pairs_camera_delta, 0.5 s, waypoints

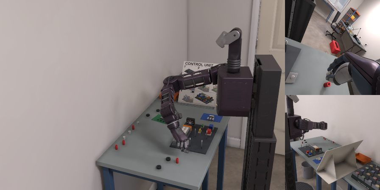R 204 273 1604, 5 91 40, 59 30 -75, 6, tips 13 28 105, 20 48 105, 5 46 106, -8 35 50, -18 34 45. Base. Camera 992, -5 -91 -41

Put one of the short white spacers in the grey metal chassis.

position x=+100 y=-66 z=+59 rotation rx=-1.4 ry=-23.4 rz=-10.8 grip=-6 thumb thumb_x=-1 thumb_y=+10 thumb_z=-3 index index_x=+0 index_y=-4 index_z=-2 middle middle_x=+0 middle_y=-6 middle_z=-3 ring ring_x=+0 ring_y=+1 ring_z=-2 little little_x=+0 little_y=+1 little_z=-2 | base forward=+0 left=+0 turn_left=+0.0
